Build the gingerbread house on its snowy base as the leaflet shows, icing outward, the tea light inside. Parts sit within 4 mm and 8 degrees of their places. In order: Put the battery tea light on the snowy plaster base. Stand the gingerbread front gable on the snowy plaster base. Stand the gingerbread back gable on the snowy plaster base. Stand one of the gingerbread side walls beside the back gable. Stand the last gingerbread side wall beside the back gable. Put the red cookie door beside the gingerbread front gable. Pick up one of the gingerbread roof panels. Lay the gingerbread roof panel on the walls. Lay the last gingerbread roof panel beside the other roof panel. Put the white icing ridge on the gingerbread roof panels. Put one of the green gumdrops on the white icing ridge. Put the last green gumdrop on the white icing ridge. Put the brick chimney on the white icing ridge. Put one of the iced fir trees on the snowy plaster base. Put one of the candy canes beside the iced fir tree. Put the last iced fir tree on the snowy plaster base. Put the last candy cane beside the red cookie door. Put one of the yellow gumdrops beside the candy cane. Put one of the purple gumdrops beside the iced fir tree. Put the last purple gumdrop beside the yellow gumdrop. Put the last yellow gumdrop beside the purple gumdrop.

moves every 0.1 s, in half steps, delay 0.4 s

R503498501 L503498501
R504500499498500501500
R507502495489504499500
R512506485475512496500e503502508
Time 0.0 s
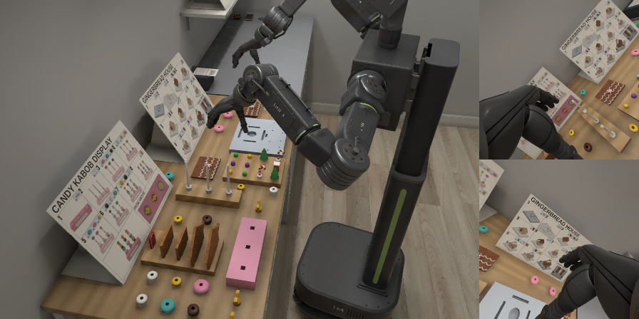C539 R503660583500600500409500541081t513490603i518589604m503590605r489590602l476588586e576597628 L489661490500600500591500459081t513510603i518411604m503410605r489410602l476412586e556647429

R517508475455522492500e506502511
R522508461434534487500e510502516
R525502449416546483500e513504525
R525488438397560476500e516506533
R518468435380574470500e519508538
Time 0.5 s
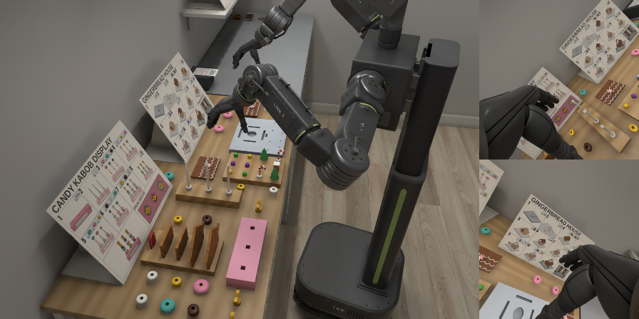C539 R504660582501600495410503543081t513490603i518589604m503590605r489590602l476588586e576598629 L489661490500600500591500459081t513510603i518411604m503410605r489410602l476412586e555647429

R508444438364590460500e523512543
R490418453351606450500e527514548
R470396481341618438500e530516551
R450382520332628429500e533520554
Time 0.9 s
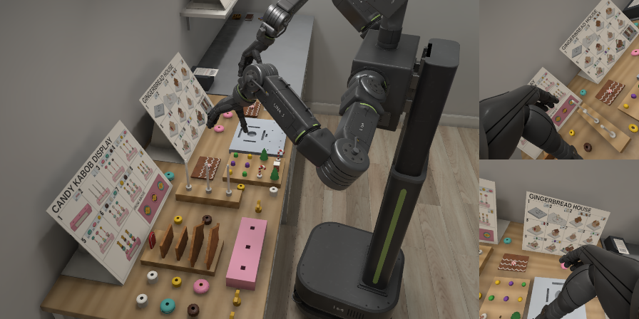C539 R507661572502587451424533556081t513490603i518589604m503590605r489590602l476588586e578598633 L489661490500600500591500459081t513510603i518411604m503410605r489410602l476412586e555647429

R432384566324634419500e538522555
R423398613318638413500
R424428660312638408500
R439466692310638409500
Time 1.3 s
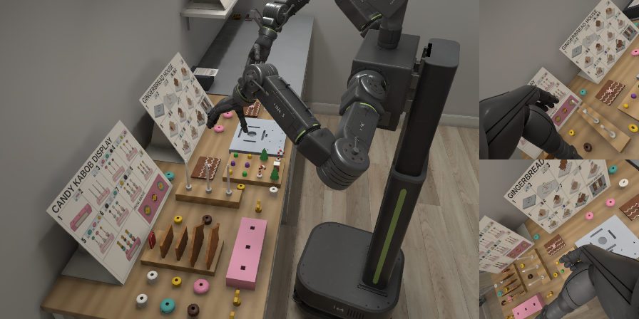C539 R505647561472525407471590533081t513490603i518589604m503590605r489590602l476588586e583599640 L489661491500600500591500459081t513510603i518411604m503410605r489410602l476412586e555647429

R463510712311636413500
R492550715315636418500
R523582702323636423500
R552604677336632430500e540526537
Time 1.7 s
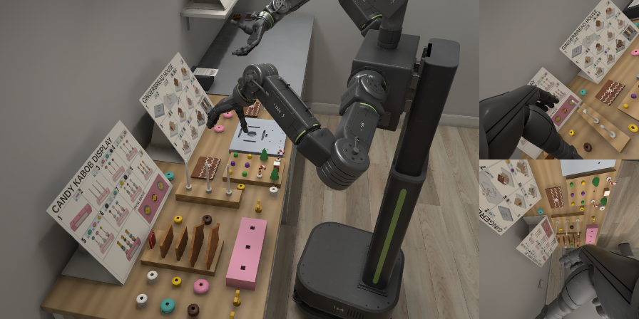C539 R491627578409478464506578438081t513490603i518589604m503590605r489590602l476588586e590602648 L489661491500600500591500459081t513510603i518411604m503410605r489410602l476412586e555647429

R576614645353626436500e540520531
R592612614372620443500e536518526
R601604584393610448500e532518521
R598590557412598452500e527516518
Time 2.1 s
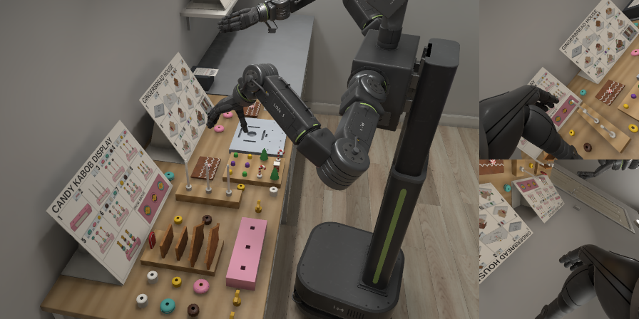C539 R487634616415534541453489412081t513490603i518589604m503590605r489590602l476588586e598607657 L489661491500600500591500459081t513510603i518411604m503410605r489410602l476412586e555647429

R589574537431582458500e522514514
R575556521446566466500e516508509
R559540511463548473500e511508507
R537522504477528483500e506504504
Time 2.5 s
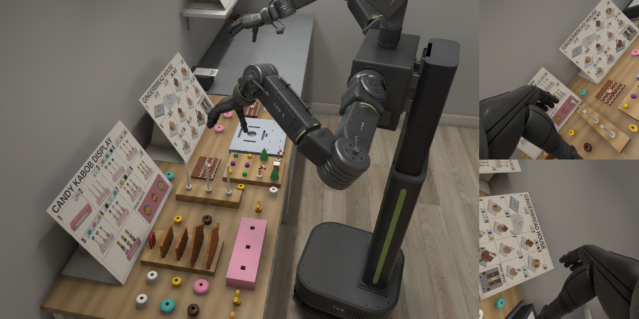C539 R502655638468589532405470487081t513490603i518589604m503590605r489590602l476588586e605611662 L489661491500600500591500459081t513510603i518411604m503410605r489410602l476412586e556647429

R520510502490514491500
hold
hold
R503498501500500500500
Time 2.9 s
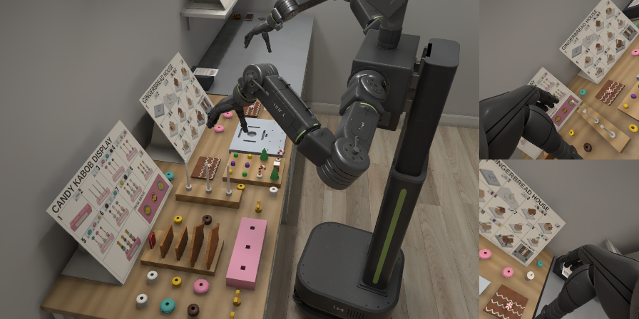C539 R516667642496600504407495535081t513490603i518589604m503590605r489590602l476588586e608613664 L489661491500600500591500459081t513510603i518411604m503410605r489410602l476412586e555647429

hold
hold
Rr500498500
Ri501500500m501500500r500479500l501492504
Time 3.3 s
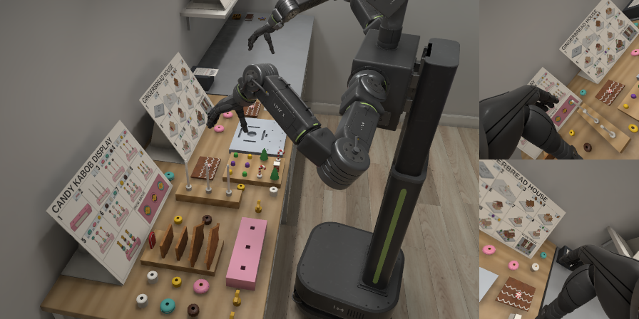C539 R519668642500600500409500541081t513490603i518589604m503590605r489590602l476588586e609614664 L489661491500600500591500459081t513510603i518411604m503410605r489410602l476412586e556647429

Ri502500500r501454487l503466504
Rm502500500r502451465l506448486
Rr502469458l505457464
Rr501489471l503480464
Rl500498478
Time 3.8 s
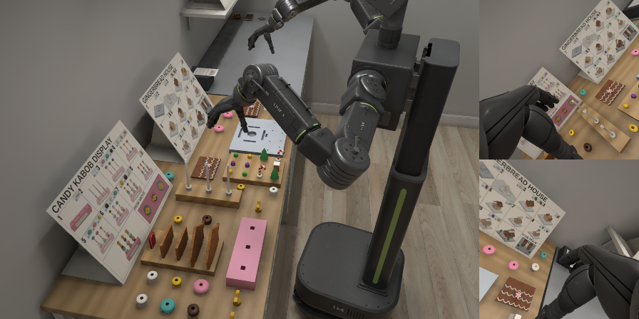C539 R519668642500600500409500541081t513490603i518589604m504590605r489576603l477582589e609614664 L489661491500600500591500459081t513510603i518411604m503410605r489410602l476412586e556647429

Rr500500498l500500494
R499504503t500503501i500494501m500497500r500501496l500501497
R487518506t500509501i500488501m500491500
R473538514t500511501i500486501m500488500r500500497
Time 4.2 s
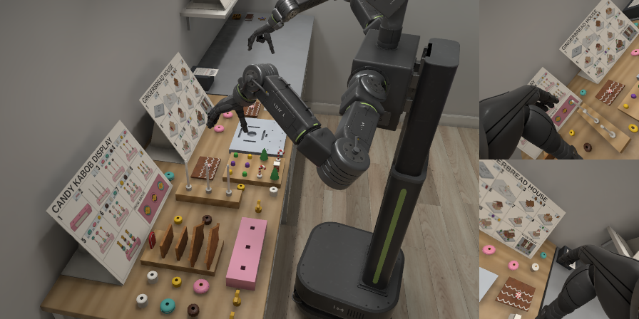C539 R519668642500600500409500541081t513489603i520589604m505590605r491534560l482532555e609614664 L489661491500600500591500459081t513510603i518411604m503410605r489410602l476412586e556647429

R450564521t500512500i500488500m500488500
R432588530t500511500i500496500m500489500
R419604536t500505500i500497500m500495500e420546483
R414614538t500502500i501500500m500499500e414552477
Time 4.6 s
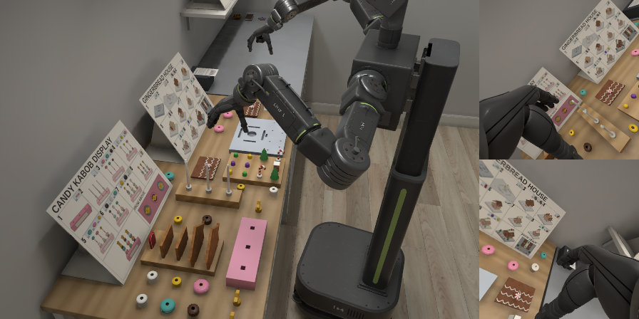C539 R517670643500600500409500541073t513496605i520579606m505584605r491534556l482533551e608614664 L489661491500600500591500459081t513510603i518411604m503410605r489410602l476412586e556647429

R412618539t500510500i500495500m500497500r500500499l500500499e416576478
R414620538t500502500i500499500m500498500r501500500e419590475
R416622539t500509499i500496499m500495499r500500499
R418622539t500497500i500501500m500499500r500500501
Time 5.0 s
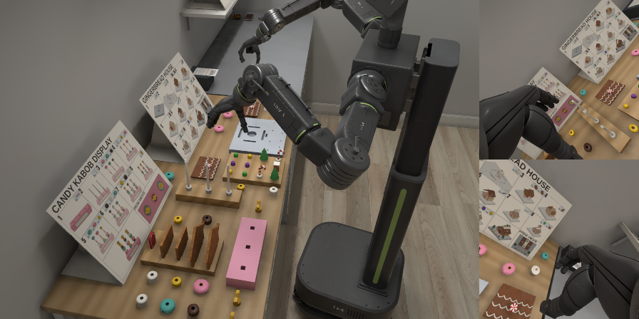C539 R506685648501600500409501541053t513506605i520572606m505572605r491534555l482533551e598620663 L489661491500600500591500459081t513510603i518411604m503410605r489410602l476412586e555647429

R423622535m500501500
R434614529
R456596519m500501500
R479570512
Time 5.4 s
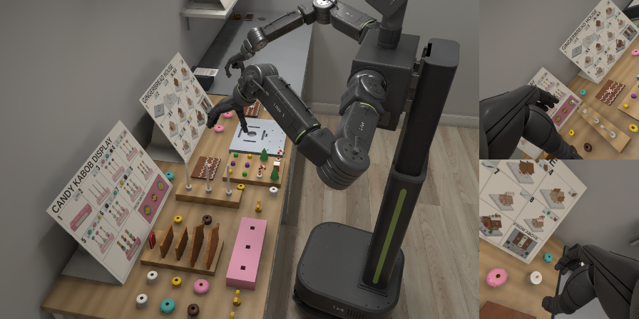C539 R491705654501600500409502541043t513513604i520568605m505569605r492534555l482533550e583633659 L489661491500600500591500459081t513510603i518411604m503410605r489410602l476412586e556647429

R495540504
hold
hold
hold
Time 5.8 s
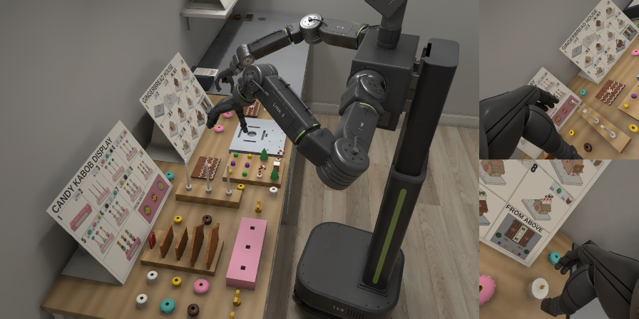C539 R480724659501600500409501541049t513509605i520570606m505570605r492534556l482533550e572650649 L489661491500600500591500459081t513510603i518411604m503410605r489410602l476412586e556647429

hold
hold
hold
R505496502
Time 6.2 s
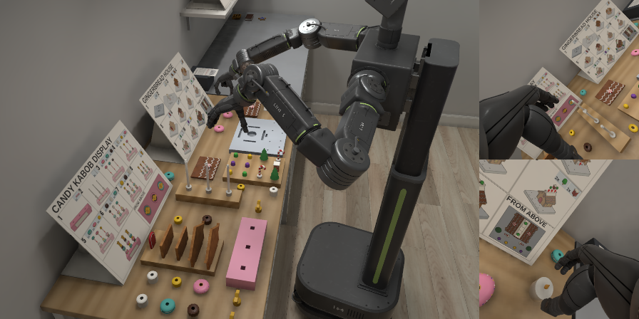C539 R479728659500600500409500541049t513509605i520570606m505570605r492534556l482533550e570654647 L489661491500600500591500459081t513510603i518411604m503410605r489410602l476412586e556647429

hold
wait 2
R504512499
R502524499
R502536499e492526482
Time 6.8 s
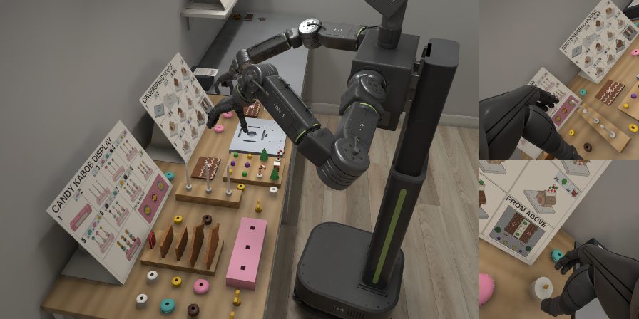C539 R479727660500600500409500541049t513509605i520570606m505570605r492534556l482533550e570654647 L489661491500600500591500459081t513510603i518411604m503410605r489410602l476412586e556647429

R502538499e491526480
R504536499e492524482
R504532501e494524483
R504520501
hold
